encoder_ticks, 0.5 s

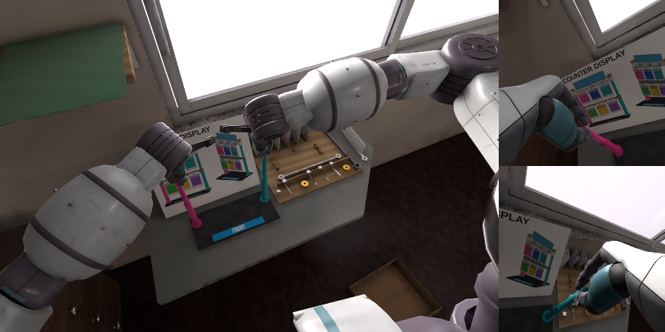R joints 129 11 -95 107 66 -100 114, 653 156 292, -1 1 -100, 94 -34 -1, 4, tips 22 46 153, 30 71 154, 5 70 155. L joints 109 83 -73 128 59 -85 70, 610 424 293, -2 1 -100, -90 -43 1, 3, tips 23 -44 152, 30 -67 154, 6 -69 154. Torso joints 427. Base. Camera 132 279 865, 63 -9 -77, -21 -98 -5
3512,2174,969,3266,2799,916,3345,4,22,46,153,30,71,154,5,70,155,3286,2988,1215,3510,2723,1078,2849,3,23,-44,152,30,-67,154,6,-69,154,427,0,0,2048

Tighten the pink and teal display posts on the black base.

3581,2109,897,3193,2930,875,3533,6,21,45,153,30,72,154,5,71,155,3252,3062,1234,3416,3040,1378,2164,0,22,-58,148,29,-59,151,6,-64,152,426,0,0,2048
